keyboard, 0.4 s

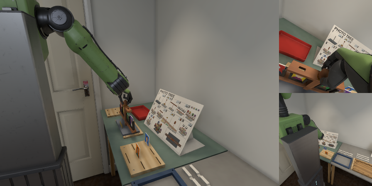R -113 356 1001, 0 100 -1, 98 0 18, 20, tips 14 29 124, 24 65 126, 6 64 125, -10 43 56. Base. Camera 558, -1 28 96, 100 3 0

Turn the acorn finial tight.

> i1 e1 x14 thumb -2 -13 5 index 1 8 3 middle 0 6 3
